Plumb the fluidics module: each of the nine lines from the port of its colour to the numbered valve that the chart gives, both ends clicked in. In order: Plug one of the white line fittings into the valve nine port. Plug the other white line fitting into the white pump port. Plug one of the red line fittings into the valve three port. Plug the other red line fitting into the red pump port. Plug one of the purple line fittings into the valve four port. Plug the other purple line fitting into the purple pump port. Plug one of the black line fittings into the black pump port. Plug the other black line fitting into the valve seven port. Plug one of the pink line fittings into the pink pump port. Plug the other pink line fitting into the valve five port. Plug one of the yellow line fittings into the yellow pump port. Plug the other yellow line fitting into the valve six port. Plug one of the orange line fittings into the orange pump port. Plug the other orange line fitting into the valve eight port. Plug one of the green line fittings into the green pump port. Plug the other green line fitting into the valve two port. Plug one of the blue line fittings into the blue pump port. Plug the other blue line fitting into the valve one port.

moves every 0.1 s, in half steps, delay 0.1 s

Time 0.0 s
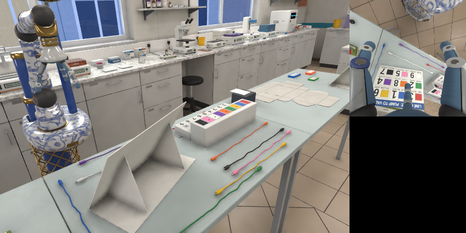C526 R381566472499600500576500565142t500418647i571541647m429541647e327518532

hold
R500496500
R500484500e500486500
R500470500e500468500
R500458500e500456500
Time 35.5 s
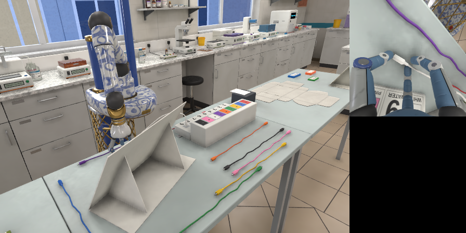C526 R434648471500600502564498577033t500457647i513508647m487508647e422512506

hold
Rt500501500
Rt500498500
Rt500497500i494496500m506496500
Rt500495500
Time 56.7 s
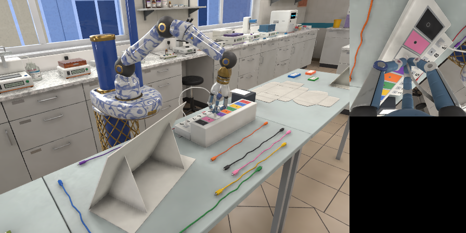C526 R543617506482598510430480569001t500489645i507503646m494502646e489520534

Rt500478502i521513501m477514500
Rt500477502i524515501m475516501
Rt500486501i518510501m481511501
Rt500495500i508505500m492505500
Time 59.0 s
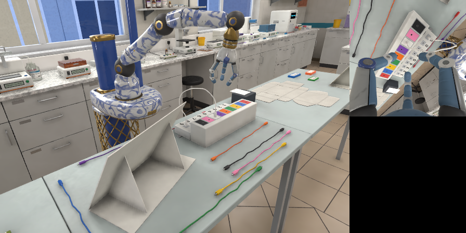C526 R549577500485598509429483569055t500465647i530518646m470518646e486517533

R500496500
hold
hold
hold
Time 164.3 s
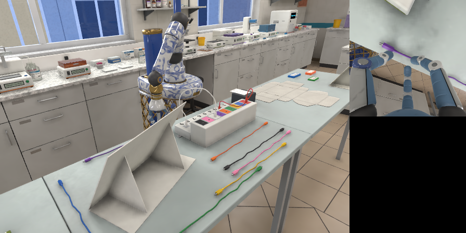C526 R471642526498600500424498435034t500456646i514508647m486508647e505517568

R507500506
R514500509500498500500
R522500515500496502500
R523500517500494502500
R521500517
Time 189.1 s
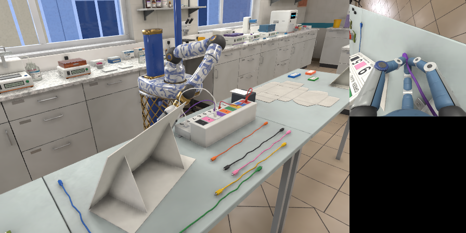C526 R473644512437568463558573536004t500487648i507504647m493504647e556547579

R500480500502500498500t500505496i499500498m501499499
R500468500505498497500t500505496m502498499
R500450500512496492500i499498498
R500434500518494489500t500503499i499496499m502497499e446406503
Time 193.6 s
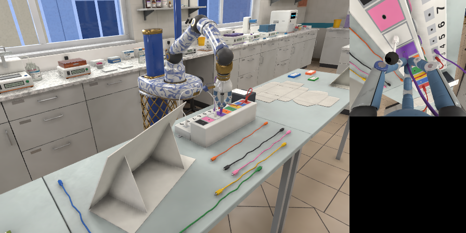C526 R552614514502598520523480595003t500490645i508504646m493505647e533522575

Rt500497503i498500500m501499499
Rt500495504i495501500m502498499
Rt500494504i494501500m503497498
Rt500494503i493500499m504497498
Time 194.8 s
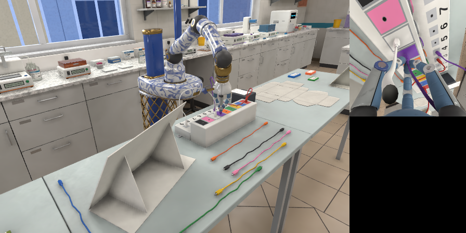C526 R552616513503598519523480595001t500487648i502507646m496502645e533522574

R500524500m522488483
R498524500
Ri483482483
R498506502
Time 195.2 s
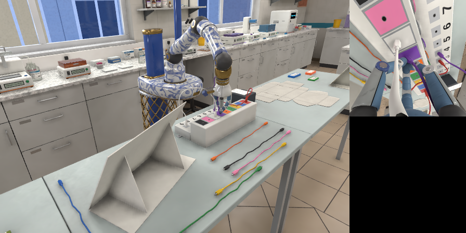C526 R552619513503598519523480595000t500490646i497507644m496498643e533523573

hold
R498504502
hold
Rt500520488i485481484m520493486
R498500502t500518489i486482485m518494487
Rt500518490i487482487m518494489
Rt500517490i487483487m517495489
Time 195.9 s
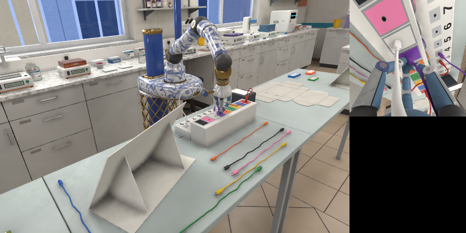C526 R552619513504598519523481595000t500490647i497508644m496498643e533523573

Rm516495490
Rt500517491i488483488
hold
Rt500495499i508496501m497506501
hold
Rt500495499i508496501
Rt500492500i508496500m496507502
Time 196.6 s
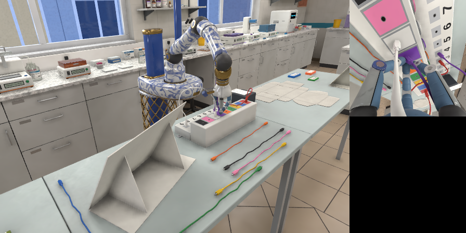C526 R552619513503598519523480595004t500485646i502509646m494500643e533523573

Ri508496500m495506502
Ri508496500m495506502
Ri508496500m495504502
Ri508496500
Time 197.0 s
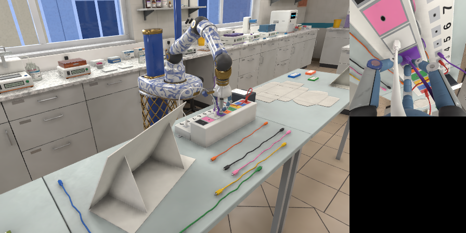C526 R552619514504598519523480595014t500478646i507508645m488507646e533523573

Ri508496500
Ri509498501
Ri506503502
Ri500505501
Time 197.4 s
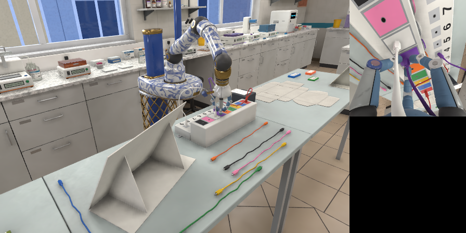C526 R552619513503598519523480595022t500478646i518503645m486508647e533523573

Ri497504501
hold
R500498500i498501500
R498494500500500498500
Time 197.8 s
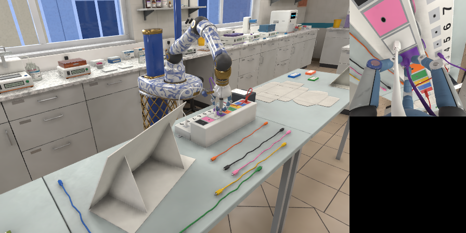C526 R552619513503598519523480595022t500478646i516508647m486508647e533523573

R496490497502500498500
R495484495503500496500
R493480493503500495500
R493480494503500495500
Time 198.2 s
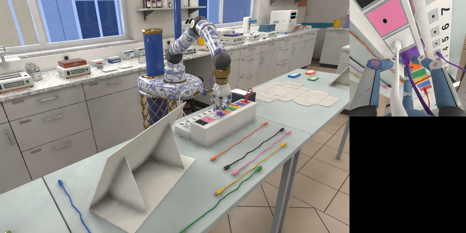C526 R551617513505598521522479595021t500478646i515509646m486508647e532523573

R495486497503500496500
hold
R500498498
hold
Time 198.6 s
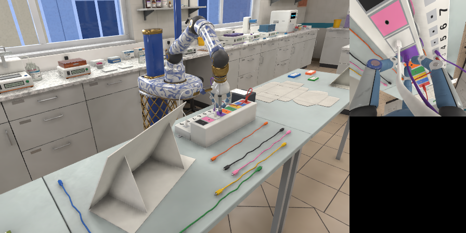C526 R550615512508597522522477595021t500478646i515509646m486508647e530522572

hold
Rt500505501i496498500m504498500
hold
Rt500505501i496498500m504498500
Rt500507499i496498500m504498500
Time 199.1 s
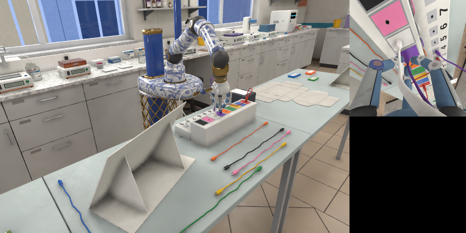C526 R550615512508597522522477595016t500481647i513508647m488507647e530523572

Rt500506499i496497500m504498500
Ri496497500
Ri497498500m503498499
Ri497498499m504497498
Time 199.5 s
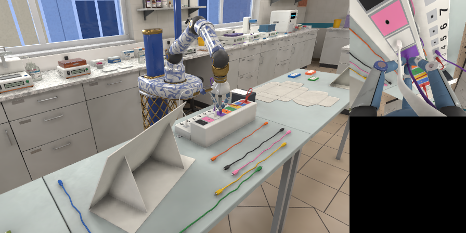C526 R550615512508597522522477595006t500488646i509505647m492505647e530523572

Ri495498499m505496498
Ri494498498m506496497
Ri493498497m507497497
Rt500500501m508498497
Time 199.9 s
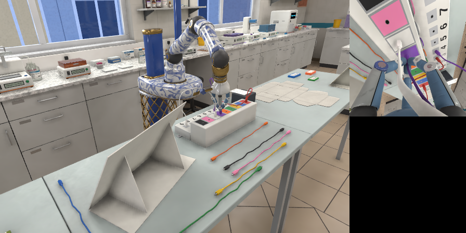C526 R550614512508597522522477595004t500488646i508504647m492503647e530523572

Rt500501500i493499496m508499496
R500496502
R501492504498500502500
R505484507495500505500
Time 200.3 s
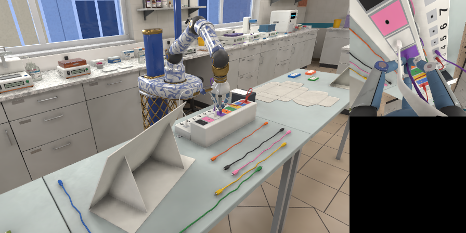C526 R550614512508597522522477595003t500488647i507504647m493504647e530522572

R507480507493500507500i502499501m498499501e516484524
R505482507493500505500t500504498i502499501
R505484505495500503500t500503498
Rt500502499
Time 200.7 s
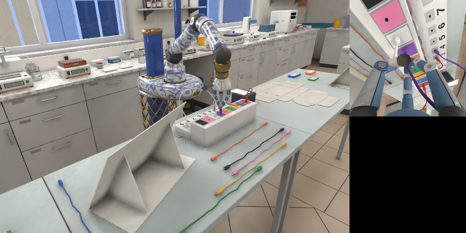C526 R551611513504598518523482596003t500487647i507504647m493504647e532519576

hold
Rt500500501
hold
hold
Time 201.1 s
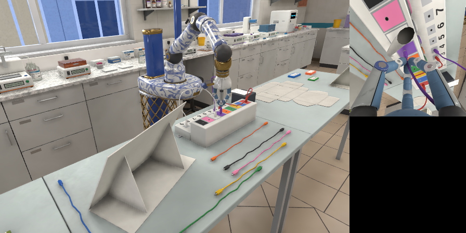C526 R552610513503598517523483596003t500488647i508505647m493504647e532519577

Rt500500499
hold
hold
R500494500
R500486500
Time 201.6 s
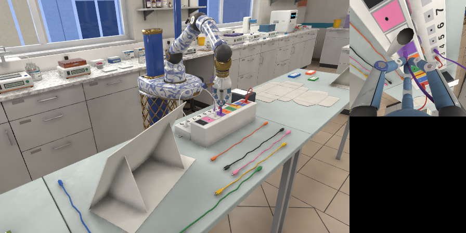C526 R552610514503598517523483596004t500488646i508504647m493503647e532519577

R498470500
R496454499
R493432496
R487414493
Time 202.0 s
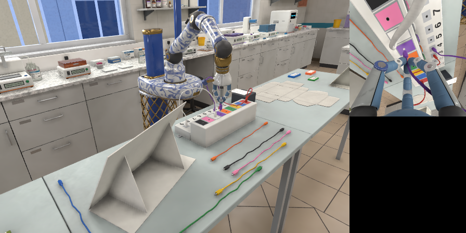C526 R551604513503598517523483596004t500488646i508504647m493503647e531517578

R481412492500498502500
R479418492
R484436491
R487458493e496500499
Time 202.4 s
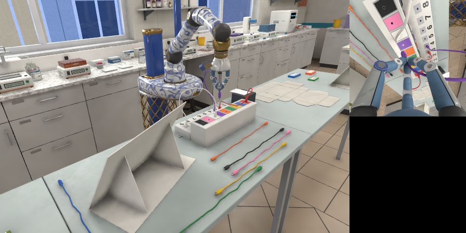C526 R548587512503599516522483596004t500488646i508504647m493503647e527513580

R493480496
hold
hold
R500500500
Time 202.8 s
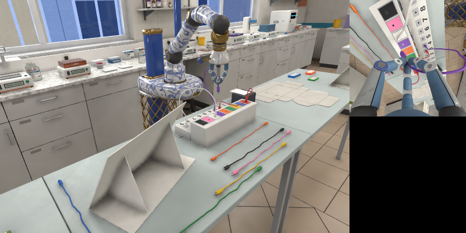C526 R546581511503599517522483596004t500488646i508505647m493503647e527513580

hold
hold
R502510500
R504526503502500500500
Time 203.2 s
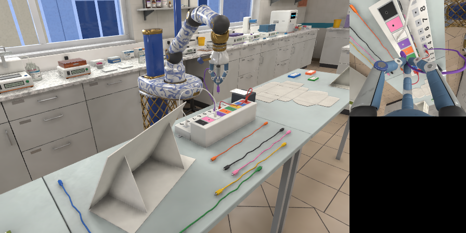C526 R546581511503599517522483596004t500488646i508505647m493503647e527513580

R505548505506500501500
R507566506510500502500t500501500
R511576506509500504500
R513578509507500504500
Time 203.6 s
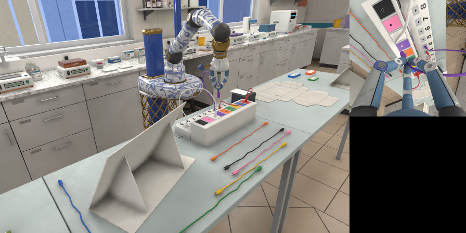C526 R547590512502598521522479595004t500488646i508505647m493503647e528516577

R514568511
R512556511502500500500
R511540506
R507526504e512510500
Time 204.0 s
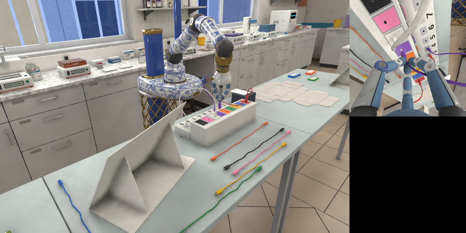C526 R550605514500597524522476594004t500488647i508505647m493503647e531521574

R504510503
hold
hold
hold
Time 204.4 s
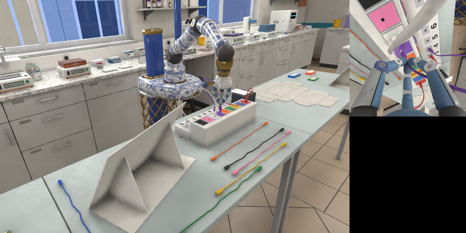C526 R551608514500597524523476594004t500488647i508505647m493503647e533522574

hold
R502500498
R505502497
R503506496
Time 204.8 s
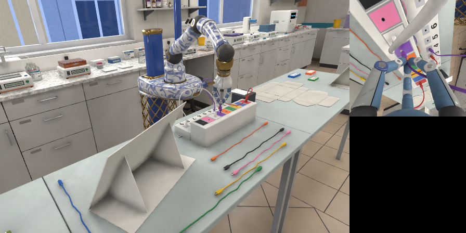C526 R551608514500597524522476594004t500488647i508505647m493503647e533522574

R500508498
R500510500
R500510502
R500508500
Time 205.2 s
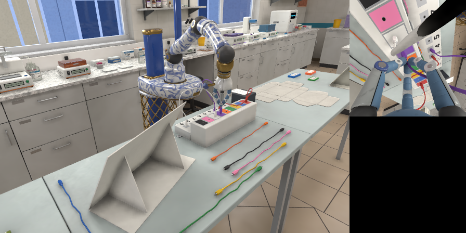C526 R552610514500597524523476594004t500488647i508505647m493503647e533523574

R500508500
hold
hold
hold
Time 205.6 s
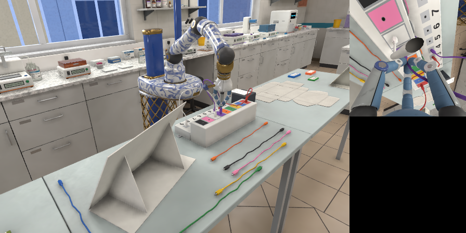C526 R552611514500597524522476594003t500489646i508505647m493504647e533524573

R500506500498500500500
R500510500496500497500
R500512500495500497500
R500512500494500499500
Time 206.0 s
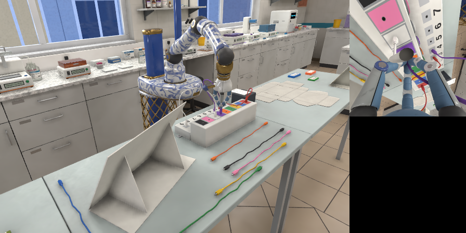C526 R552612514501597523522478595003t500489646i508505647m493504647e533523574

R500512500494502499500t500499500m501500499
R500512498494502499500t500499501i498499499
R500512500495500497500i497498498m502500498
R500510500t500501500i496497497m502500498
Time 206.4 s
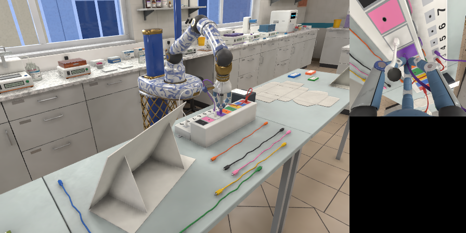C526 R552615514502598519523481596004t500488647i508505647m493504647e533522575

R500508500498500500500m503500498
Rt500502500i496496497m503499499
hold
hold
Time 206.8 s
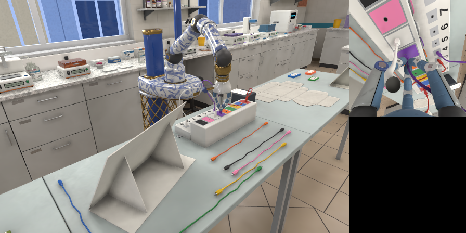C526 R552615513503599517522483596003t500488647i507505646m493505646e533521576

R500504502t500506497i493495496m506496496
hold
Rt500506497m507496496
Rt500507497i492494495m507495496
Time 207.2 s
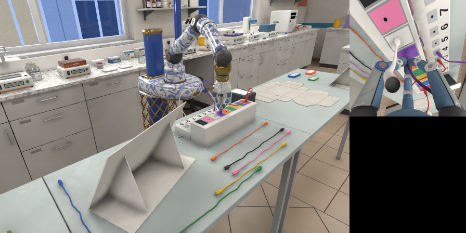C526 R552615514503599517522483596003t500489646i507505646m493505646e533521576

Ri490493495m508494495
Rt500508496i489493493m510494494
Rt500509496i488492493m511493494
Rt500510495i488492492m512493493
Rt500511495i487491491m513492492
R500504502t500511494i486490490m513491491
R500508502t500512494i485490489m514491490
R500514502t500513493i484489488m515490489
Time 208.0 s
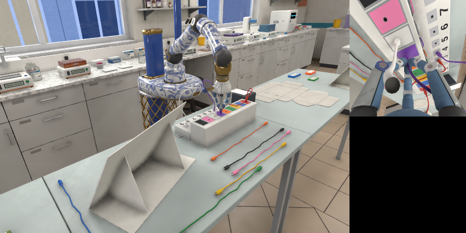C526 R551615514503599517522483596001t500490646i507505646m494505646e533521576

R500520500i483489488m516490489
R502526500t500514492i482488487m517489488
R502526500t500515492i481487486m518489487
R500522502t500515492i480486485m519488486
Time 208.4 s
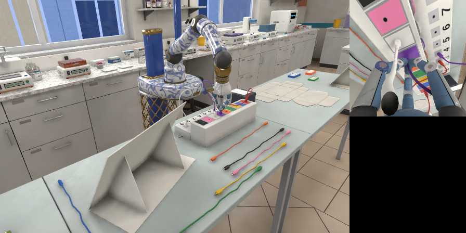C526 R552617513503599517522483596001t500491645i506506646m494505646e533521575

R500522502t500516491m520487485
Ri479485484m521486484
Rt500517490i478484482m521486483
R499520504i477484482m522485482
R500508502i478484482m521486483
R500496502t500516491i479485483m521486484
R500494502i479485484m520486484
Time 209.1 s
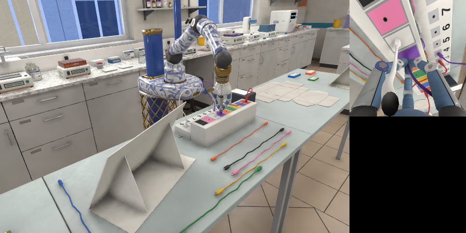C526 R552617513503599517522483596000t500491645i506506646m494505646e533522575

Ri479486484m520487485
Rt500516491
Ri480486484
R500496502t500516491i480487484m519488485
Rt500507495i490492491m510493492
Rt500489500i509504499m491504499
Rt500477501i523512501m477512501
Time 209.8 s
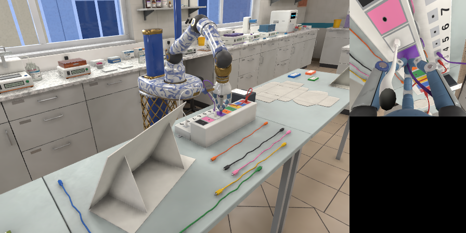C526 R552617514503598517522483596001t500490646i506505646m494504646e533521575

Rt500475501i525514501m475514501
Rt500484501i518510502m482511502
Ri508504500m492505500
Rt500499500i502501500
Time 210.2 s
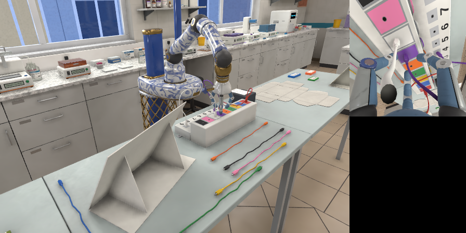C526 R552616514503598517522483596051t500465647i528517647m472516646e533521575

Rt500501500
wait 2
R499498496
R498498489
R495492483
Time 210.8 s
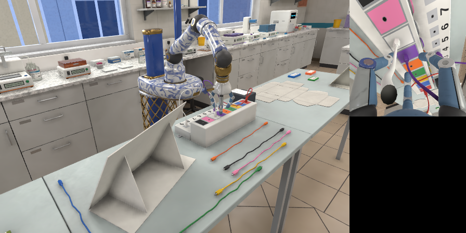C526 R552616513503598517522483596054t500465647i530518647m469518646e533521575

R495482476
R493466474
R493448476
R495428483e493492503
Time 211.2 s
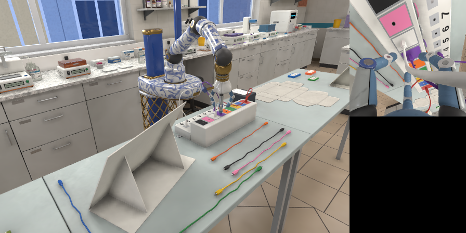C526 R551612509503598517522483596054t500465647i530518647m469518646e532523573

R498412491e494484509
R501400496e490482510
R500396500e486484507
R500406500e489490506
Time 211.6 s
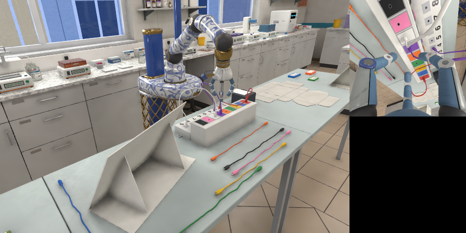C526 R550595506503599517522483596054t500465647i530518647m469518646e530520574

R500420500
R500442500
R500464500
R500482500
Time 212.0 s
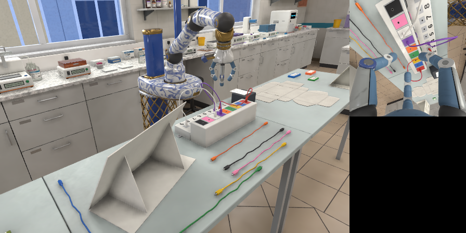C526 R550578506503599517522483596054t500465647i530518647m469518646e528518574

hold
hold
hold
hold
B503495500
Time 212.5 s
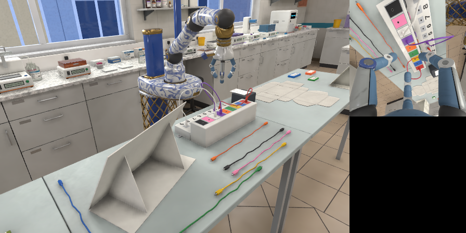C526 R550575506503598517522483596054t500465647i530518647m469518646e527519574

B507486500
B512475500
B517466500
B522458500
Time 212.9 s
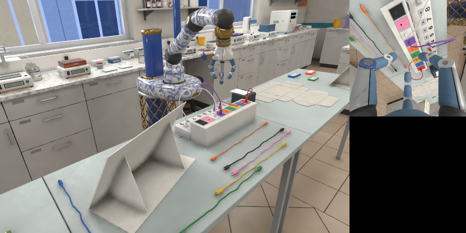C526 R548575501503598517522483596054t500465647i530518647m469518646e525519568

B526451500
B528445500
B530441500
B530440500
